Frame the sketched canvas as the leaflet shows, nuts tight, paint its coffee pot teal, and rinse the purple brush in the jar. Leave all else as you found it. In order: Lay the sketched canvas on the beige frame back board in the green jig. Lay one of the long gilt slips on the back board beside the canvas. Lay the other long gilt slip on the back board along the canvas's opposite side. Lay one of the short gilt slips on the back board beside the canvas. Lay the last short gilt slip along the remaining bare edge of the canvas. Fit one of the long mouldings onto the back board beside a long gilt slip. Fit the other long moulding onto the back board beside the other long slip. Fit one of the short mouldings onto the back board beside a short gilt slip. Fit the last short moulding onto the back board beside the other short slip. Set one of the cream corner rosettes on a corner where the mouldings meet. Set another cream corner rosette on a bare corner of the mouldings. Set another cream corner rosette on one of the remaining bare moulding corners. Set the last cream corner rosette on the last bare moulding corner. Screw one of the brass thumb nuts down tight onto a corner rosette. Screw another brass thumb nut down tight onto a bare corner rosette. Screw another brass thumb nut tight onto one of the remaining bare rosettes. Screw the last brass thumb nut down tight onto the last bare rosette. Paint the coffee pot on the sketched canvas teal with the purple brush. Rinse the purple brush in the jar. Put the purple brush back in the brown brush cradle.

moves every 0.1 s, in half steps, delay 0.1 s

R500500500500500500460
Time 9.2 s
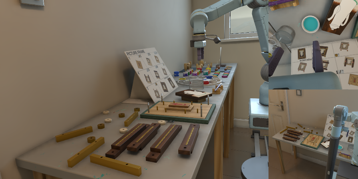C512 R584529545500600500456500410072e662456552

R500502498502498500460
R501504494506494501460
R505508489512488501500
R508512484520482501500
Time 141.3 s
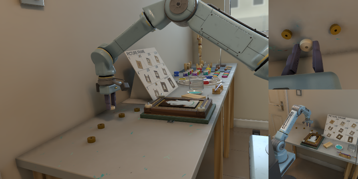C512 R475561463500600500456500410028e543476435

R599486523
R605498526
R607500527
R607498525
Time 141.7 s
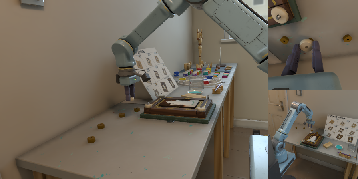C512 R496557468500600500456500410028e558464436

R607500525
R609500527
R607500527
R607500527
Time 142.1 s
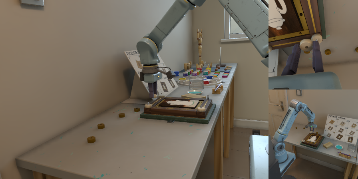C512 R519557474500600500456500410028e572456436

R607500527
R607500527
R607500525
R605500525
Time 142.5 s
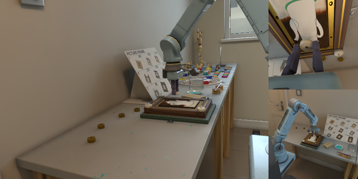C512 R543557479500600500456500410028e585451435

R605500526
R591502523
R566506515
R537506509502500499500
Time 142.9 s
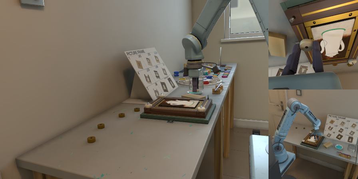C512 R565557484500600499456500410028e595449435

hold
R500500500
hold
hold
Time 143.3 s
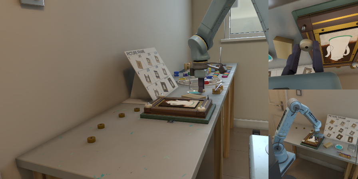C512 R570557485501600501456501410028e597448435

hold
R507502496
R517502492
R528504488
R532506487498500501500
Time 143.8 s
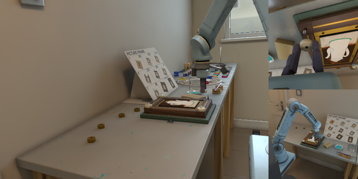C512 R572558484501600501456501410028e597448434

R521512491
R509514496
R500516498
R500514500
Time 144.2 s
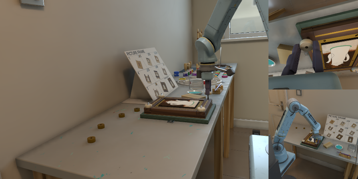C512 R576560483500600499456499410028e599448434

R500516502
R500520500
R500520500
R500514500
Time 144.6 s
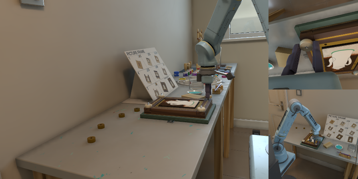C512 R576564483500600499456499410028e599449437

R500506500
hold
hold
R500500500500500500510
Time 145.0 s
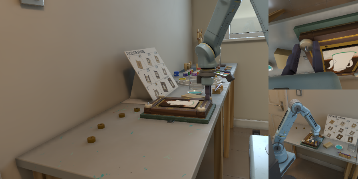C512 R576566483500600499456499410028e598450438

R500500500500500500505
hold
hold
hold
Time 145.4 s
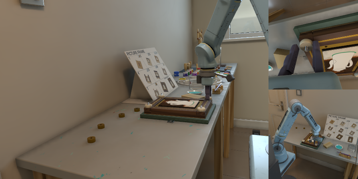C512 R576566483500600499456499410033e598450438

R500496500
R500490500
R500478500
R498470500
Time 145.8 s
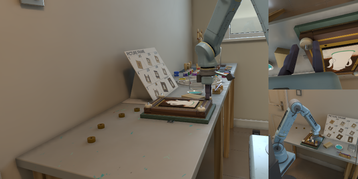C512 R576564483500600499456499410033e598449437

R494464500500496500500
R483464502500490500500
R464474503500480500500
R443482506500470500509
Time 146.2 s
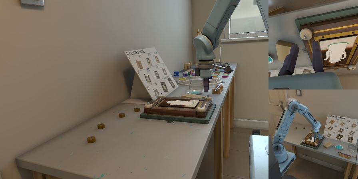C512 R573557483500600500461500408033e599447433

R421494509500458500500
R408502512500448500500e473522534
R400506514500444500500e469528542
R399508516500444500500
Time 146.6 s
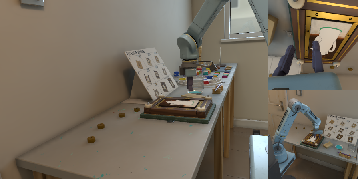C512 R556556485500600499494500400042e594450437

R395508515500444500500
R398508513500446502500
R398506513501444502500
R398506513502444500500
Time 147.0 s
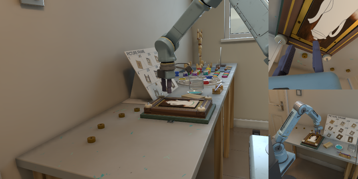C512 R533557489500600499536499407042e585457446

R398506513500444500500
R400508514500444500500
R408514514500450502500
R419518510500456502500
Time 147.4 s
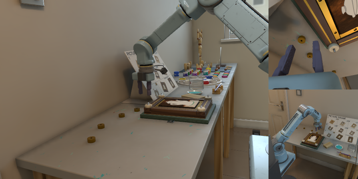C512 R511559492501600500572499430042e573468453

R452526509500474500500
R483530504502490500500
R500520502
hold
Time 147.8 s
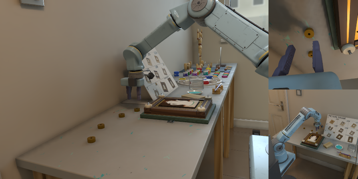C512 R502564493501600500582500443042e565477458

hold
R500500500
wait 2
R504516499500496500491
R507532498498492500500
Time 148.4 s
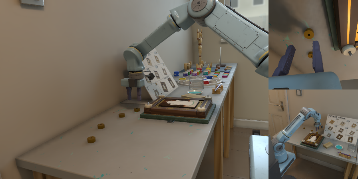C512 R502565493500600500582500443042e565477458

R506540500498492500500
R502538500500494500500
R500530500
R498522501
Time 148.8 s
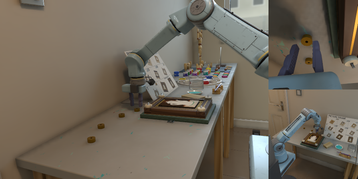C512 R503572493501600500585499448033e565480460

R500516502
R498510501
hold
R500500500500500502467
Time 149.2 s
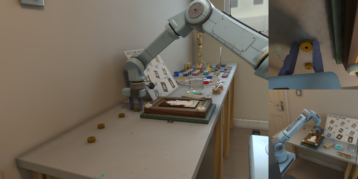C512 R503576493501600500585499448033e563482461

hold
R500500500500500500500
hold
hold
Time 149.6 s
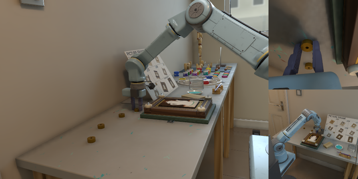C512 R503576493500600500585500448026e564482461

hold
hold
hold
R500486500
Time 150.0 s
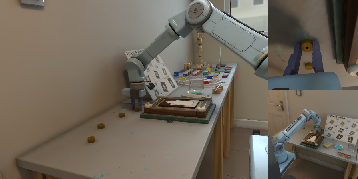C512 R502576493500600500585500448025e564482461

R502468500
R505442503
R511426505500498500500
R525428508500488500500
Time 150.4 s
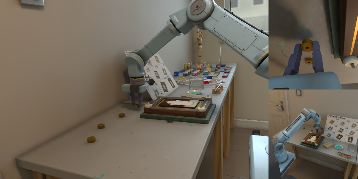C512 R503569494500600500585500448025e565478459

R538440512500474500500
R553466518500454500500
R565488521500440500500e560486517
R568500523500434498500
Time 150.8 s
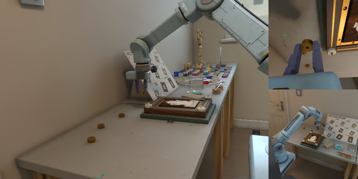C512 R511557496500600500594500466025e574471458

R572500524500430500500
R569500522500432500500
R571500522500434500500
R557504519500444500500
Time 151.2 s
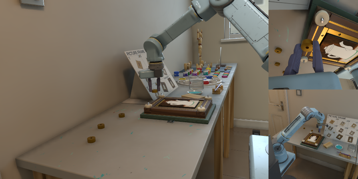C512 R526557501500600500599500517025e587469461

R546508516500454500500
R523506508500474500500
R508502502
R500500500
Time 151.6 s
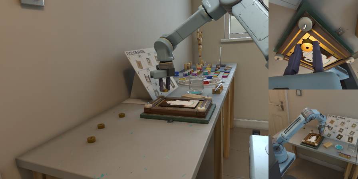C512 R536558504500600500588500548025e595469463

hold
hold
hold
R496500507
R492502516
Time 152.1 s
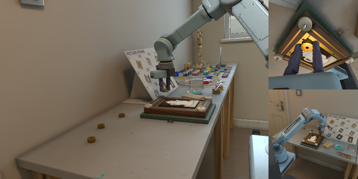C512 R536558504500600500588500548025e595469463

R487502528
R483502533
R485508525
R493514513
